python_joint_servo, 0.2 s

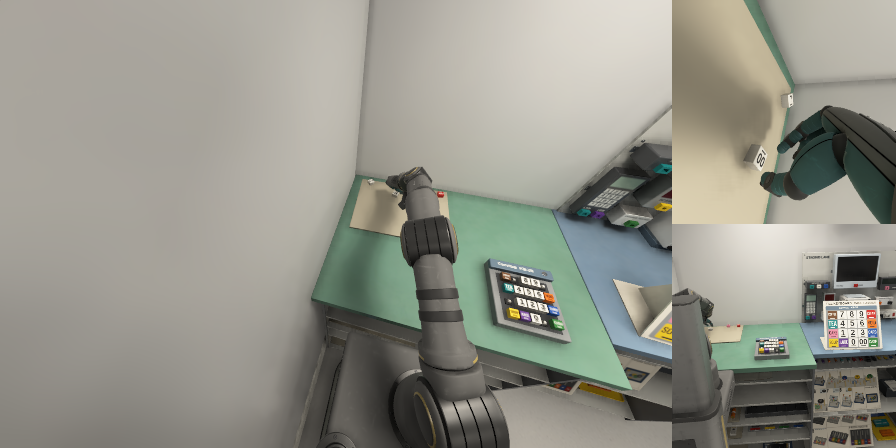R joints -23 58 -27 60 -114 -27 77, 720 120 49, 47 -30 -83, 53 85 0, 16, tips 12 20 104, 13 60 105, 5 37 62. Torso joints 470. Base. Camera 15 179 638, 62 16 -77, 26 -97 0
arm.servo_j([-0.396, 1.011, -0.466, 1.048, -1.994, -0.471, 1.352])
arm.gripper.move(0.016)
arm.move_thumb(0.012, 0.020, 0.104)
arm.move_index(0.013, 0.060, 0.105)
arm.move_middle(0.005, 0.037, 0.062)
torso.move(0.470)
base.move(0.000, 0.000, 0.000)

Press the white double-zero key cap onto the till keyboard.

arm.servo_j([-0.389, 1.051, -0.465, 0.989, -1.994, -0.473, 1.357])
arm.gripper.move(0.015)
arm.move_index(0.013, 0.059, 0.105)
